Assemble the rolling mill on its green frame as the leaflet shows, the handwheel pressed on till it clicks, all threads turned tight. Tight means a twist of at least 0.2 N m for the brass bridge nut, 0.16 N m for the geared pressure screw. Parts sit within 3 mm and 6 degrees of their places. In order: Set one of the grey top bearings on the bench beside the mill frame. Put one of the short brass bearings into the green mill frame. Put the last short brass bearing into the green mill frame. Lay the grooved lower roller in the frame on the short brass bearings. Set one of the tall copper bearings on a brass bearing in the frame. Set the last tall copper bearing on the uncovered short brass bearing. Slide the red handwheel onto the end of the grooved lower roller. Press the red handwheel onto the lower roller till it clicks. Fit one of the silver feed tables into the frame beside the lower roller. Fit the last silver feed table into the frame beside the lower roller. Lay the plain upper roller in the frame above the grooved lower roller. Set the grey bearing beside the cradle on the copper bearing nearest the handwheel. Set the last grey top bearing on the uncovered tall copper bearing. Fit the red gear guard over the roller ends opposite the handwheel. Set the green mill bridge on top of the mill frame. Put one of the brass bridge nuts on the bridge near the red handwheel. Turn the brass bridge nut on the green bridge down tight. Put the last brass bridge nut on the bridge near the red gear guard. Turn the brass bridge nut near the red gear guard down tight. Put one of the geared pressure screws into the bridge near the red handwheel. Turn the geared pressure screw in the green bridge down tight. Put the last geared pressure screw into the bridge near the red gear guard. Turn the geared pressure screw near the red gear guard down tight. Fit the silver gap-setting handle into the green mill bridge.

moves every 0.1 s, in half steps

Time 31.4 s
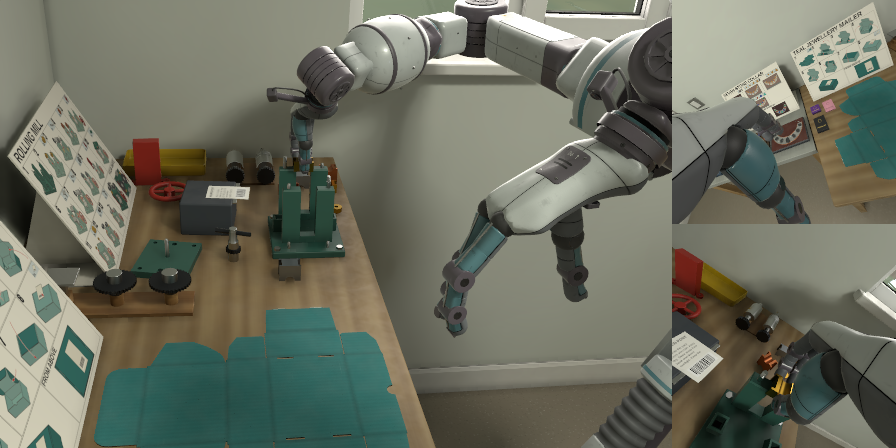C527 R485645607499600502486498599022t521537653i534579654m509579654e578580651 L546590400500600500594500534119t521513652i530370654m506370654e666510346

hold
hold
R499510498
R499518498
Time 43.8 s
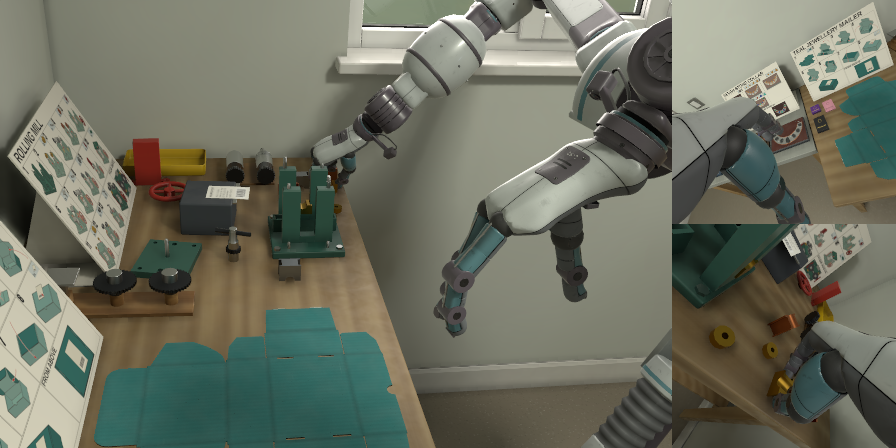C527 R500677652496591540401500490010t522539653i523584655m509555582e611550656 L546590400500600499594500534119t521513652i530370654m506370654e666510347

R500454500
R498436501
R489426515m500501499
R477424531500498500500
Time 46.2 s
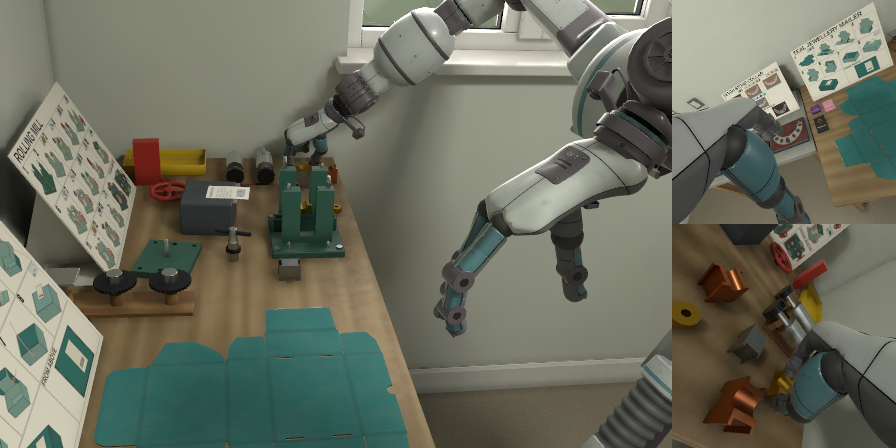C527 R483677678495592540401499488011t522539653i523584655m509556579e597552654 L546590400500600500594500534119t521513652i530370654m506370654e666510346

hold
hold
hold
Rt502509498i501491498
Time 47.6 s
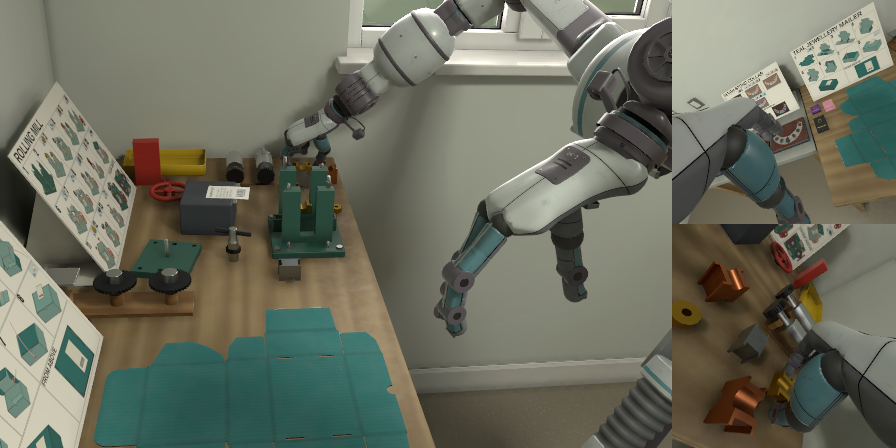C527 R483678678495592540401499488031t521524653i522596655m509555586e597552654 L546590400500600500594500534119t521513652i530370654m506370654e666510347

Ri500498500m500499506
hold
R500498500m500500502
Ri500499500
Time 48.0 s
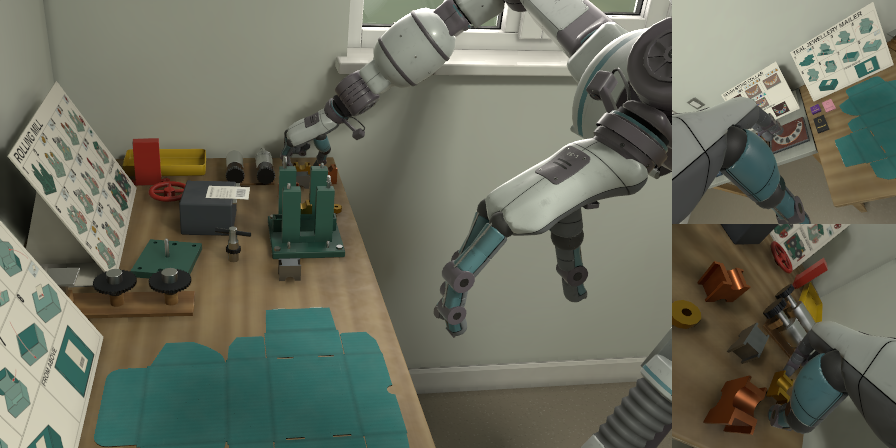C527 R483678678495592540401499488031t521523653i522594655m509554592e597552654 L546590400500600500594500534119t521513652i530370654m506370654e666510347

hold
hold
R500482500
R500462500
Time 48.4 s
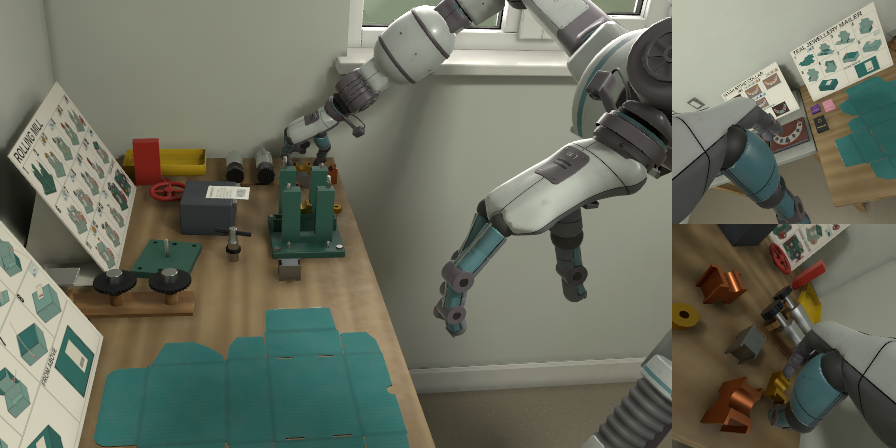C527 R483675678495592540401499488031t521523653i522593655m509554592e597551654 L546590400500600499594500534119t521513652i530370654m506370654e666510346

R502444499
R502434499
R500418500
R500408500
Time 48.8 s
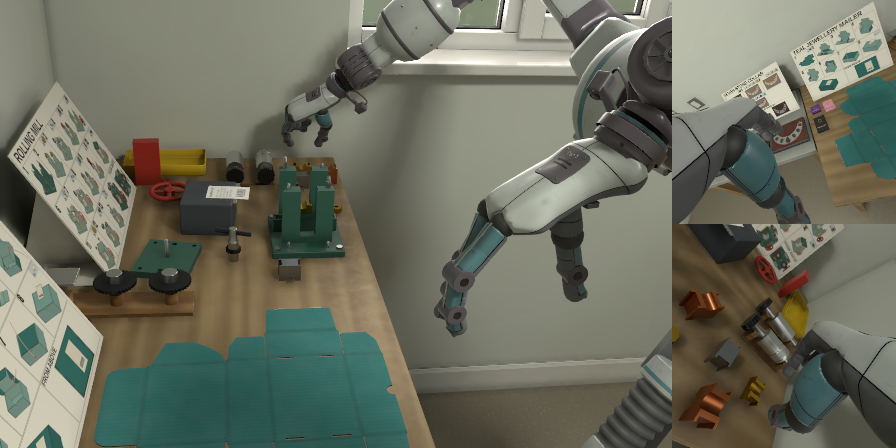C527 R483659678494591540401499488031t521523653i522593655m509554592e598537649 L546590400500600499594500534119t521513652i530370654m506370654e666510347

R499410498
R500418497e471406437
R499422498e457404423
R498426501e435400402
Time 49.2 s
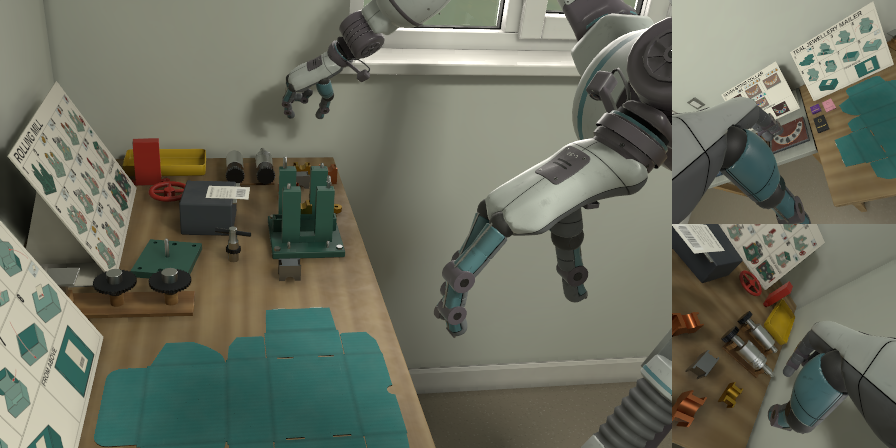C527 R483641678494591540401499488031t521523653i522593655m509554592e592517636 L546590400500600499594501535119t521513652i530370654m506370654e666510347

R497432500e426410395
R500446497e434434406
R499456498e454454429
R501478502e475478463
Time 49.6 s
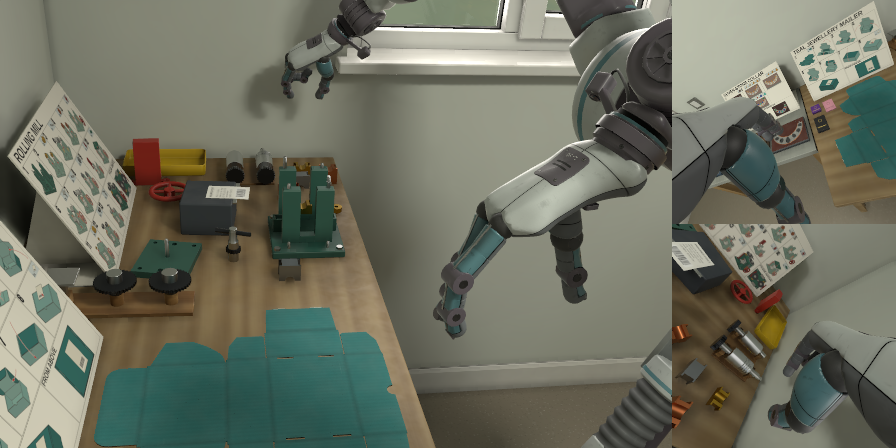C527 R483629678495592540401499488031t521523653i522593655m509554592e580502617 L546590400500600499594500535119t521513652i530370654m506370654e666510347

Re491494487
hold
hold
hold
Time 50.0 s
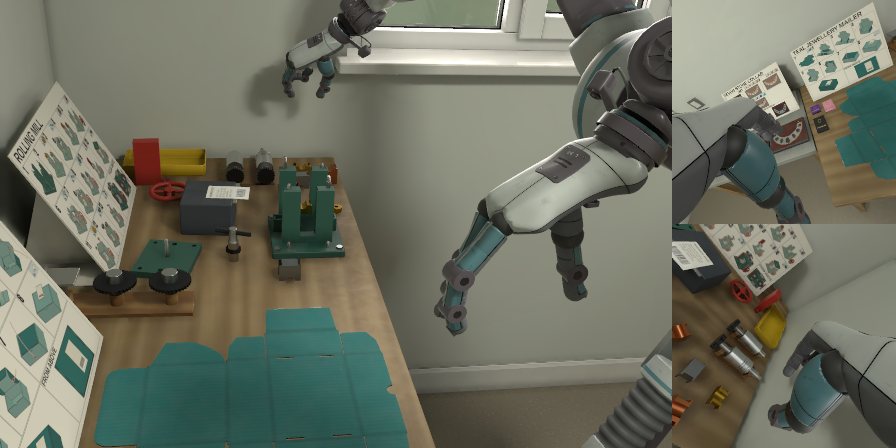C527 R483630678495592540401499488031t521523653i522593655m509554592e578501615 L546590400500600499594501534119t521513652i530370654m506370654e666510347

hold
Rt500498501i500503501m499500503
R500500500t500489502i503511502m499501517
Rt500477501i506523501m498522545
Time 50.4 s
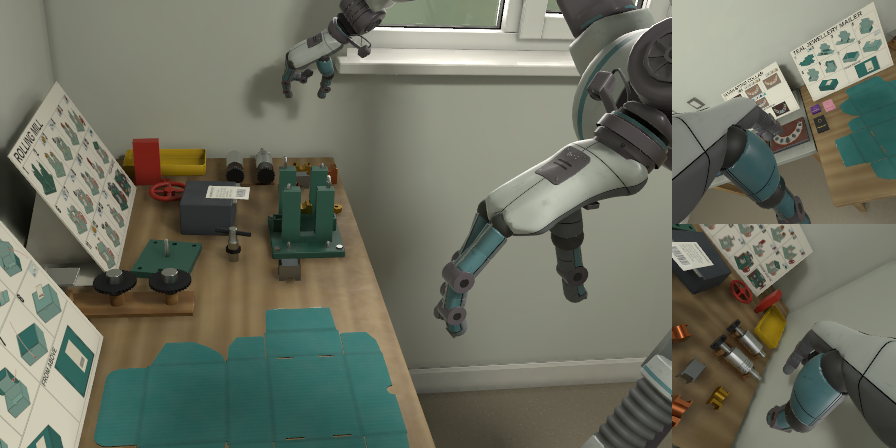C527 R483629678495592540401499488042t521515655i523602656m508554606e578501615 L546590400500600500594500534119t521513652i530370654m506370654e666510346

Rt501474500i509529499m499558555
Rt500476497i507522497m502571538
Rt500485497i506512497m502544513
Ri503505499m502523501
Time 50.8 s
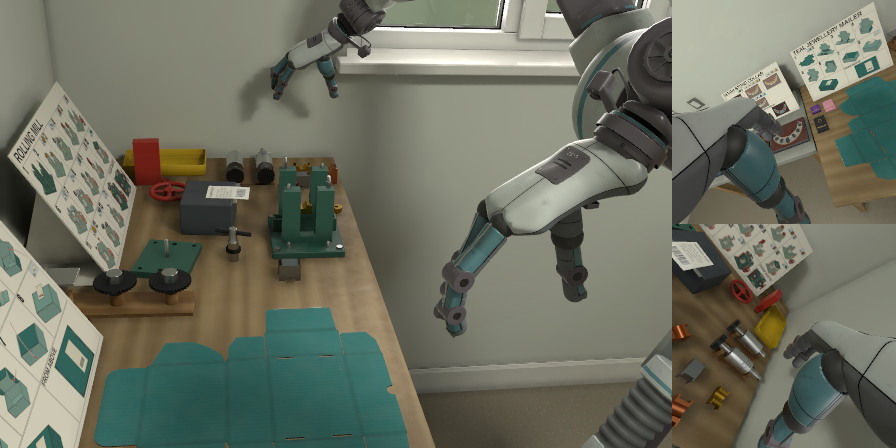C527 R483629678495592540401499488117t521488652i533629654m509622654e578501615 L546590400500600500594500534119t521513652i530370654m506370654e666510347

hold
hold
R500516500497510500500t500507501i500492501m500493499
R501534502494520500500t500511501i500489501m500489500
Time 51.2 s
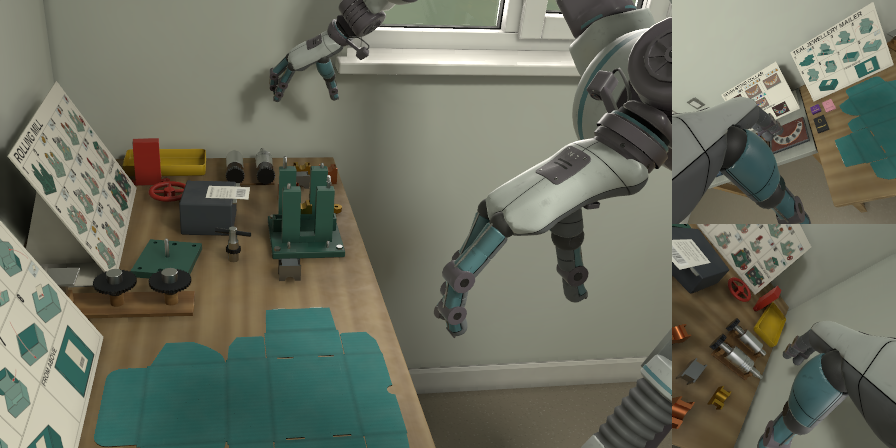C527 R483632678497592539400499494113t522491653i533624655m509625654e579502616 L546590400500600500594500534119t521513652i530370654m506370654e666510347

R501546504490534501500t500513501i500488500m500489500e556550582
R500548503489544502500t500511500i501490500m500490500e570568598
R500544503487550503500t500511500i501490500m500490500e562576589
R498536504488554505500t500510500i500490500m500490500e535568565
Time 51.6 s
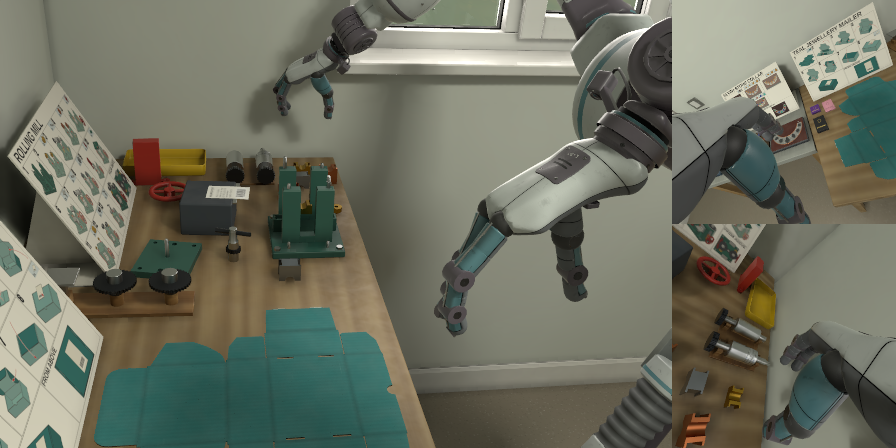C527 R484642679507596528404499528084t522506653i534610655m509611654e589514633 L547590400500600500594500534119t521513652i530370654m506370654e666510346

R498530501488556508500t500511500i500490500m500490500
R497528500488554508500t500511500i500490500m500489500
R498528501491554508500t500510500i500490500m500489500
R501528504492556509500t500509500i500489500m500489500
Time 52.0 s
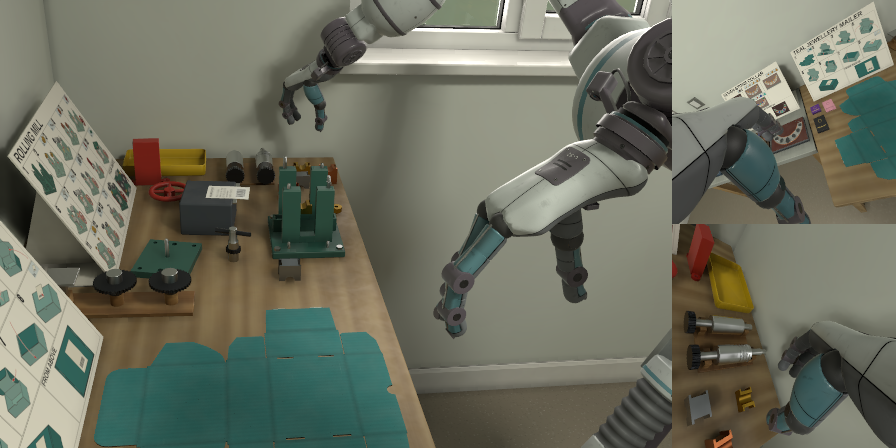C527 R484648678511598516424498565058t522519653i534597655m509597654e590524640 L546590400500600500594500535119t521513652i530370654m506370654e666510346

R501528504491556511500t500509500i500490500m500489500
R503530503492554512500t500507500i500495500m500495500
R504536502495554512500t500502500i500497500m500497500e478534509
R504540502495554512500t500498500i500499500
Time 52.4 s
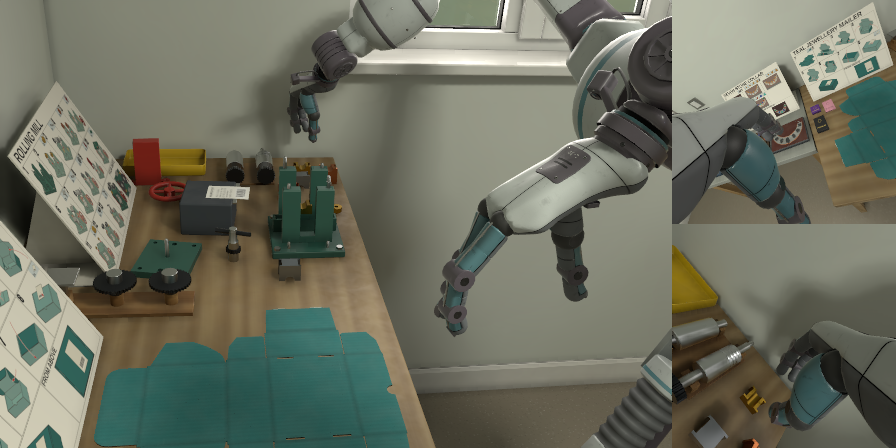C527 R485656679506600506457497590043t522526653i534589655m509589654e586532643 L546590400500600499594501534119t521513652i530370654m506370654e666510347

R503546500496550511500t500503499i500497499m500497499
R503550500499544511500t500501500i500499500m500499500
R504546502501530507500t500502500i500499500m500499500
R503536500500516503500t500508499i499496500m500496499
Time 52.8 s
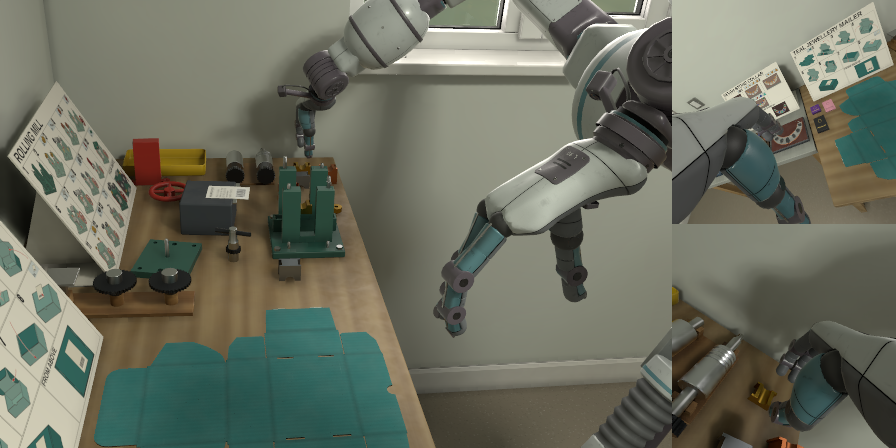C527 R485666679500600503484497599040t522527653i534588654m509588654e582542645 L546590400500600499594500534119t521513652i530370654m506370654e666510346

R500520500t500501500i499500500m500499500
Ri500502500m500502500
Rm500503501
hold
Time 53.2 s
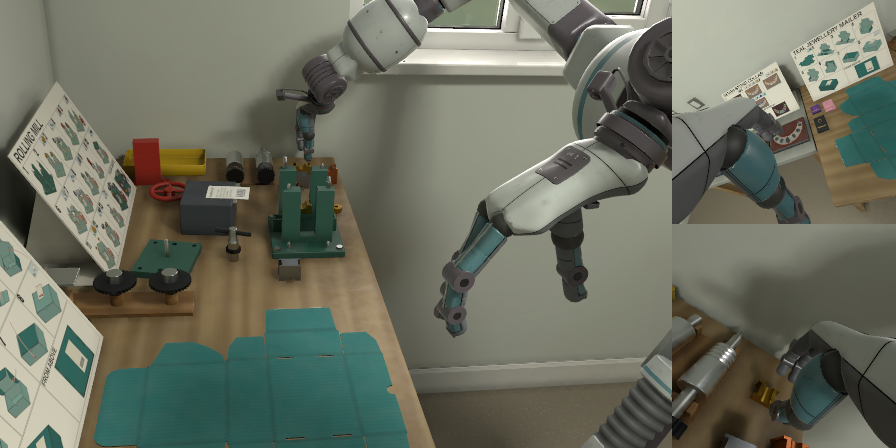C527 R485667679500600503486497599040t522528653i533588654m509588654e582544646 L546590400500600500594500534119t521513652i530370654m506370654e666510347

hold
R496510498500502500500
R490522498
R487532498500502500500
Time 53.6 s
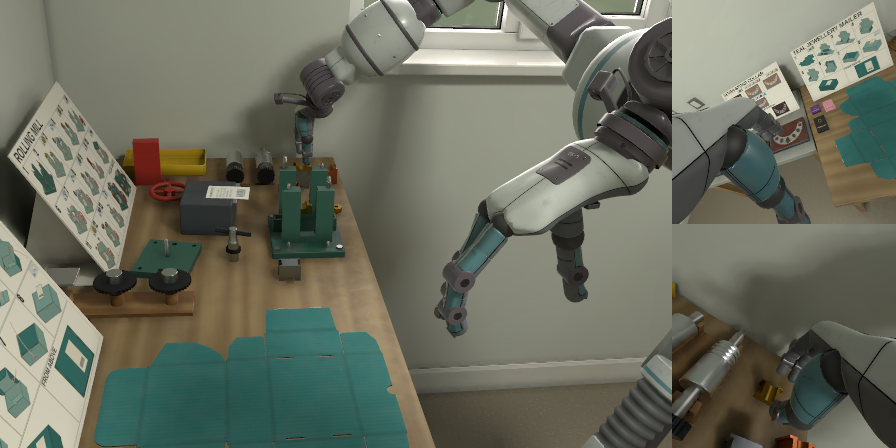C527 R484670678500600503487497599040t522528653i533589654m509589655e581547647 L546590400500600500594500534119t521513652i530370654m506370654e666510347

R486532499501504502500
R492532499
R497528500
R500522500
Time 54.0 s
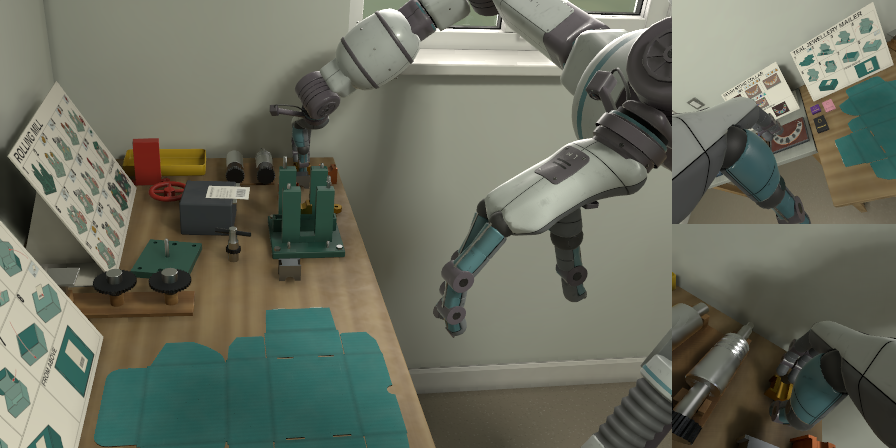C527 R482677678499600504488496599040t522528653i533589654m509589655e579554648 L546590400500600499594500534119t521513652i530370654m506370654e666510347

R500516500
hold
R500504500
Rt500503500i500498500m500497500
Rt500505500i500496500m500495500
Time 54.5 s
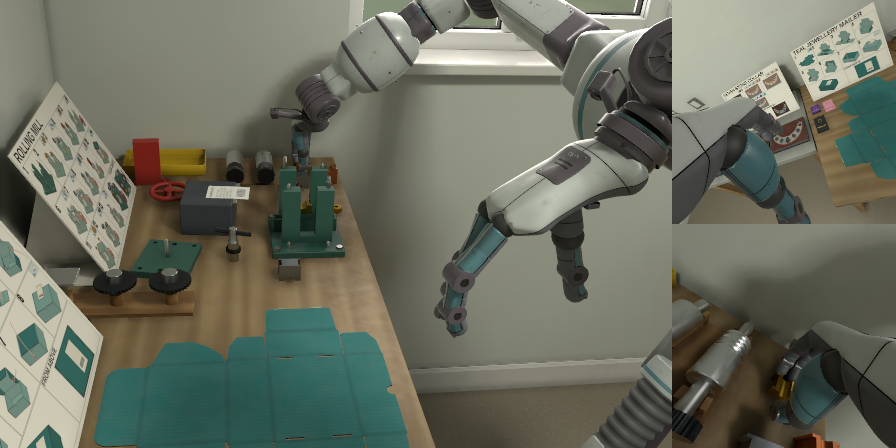C527 R482678678499600504488496599039t522528653i533588654m509588655e579556648 L546590400500600500594500534119t521513652i530370654m506370654e666510346

Rm500495500
Rt500505500i500496500m500495500
Rt500504500i500496500m500495500
Rt500504500i500496500m500500499
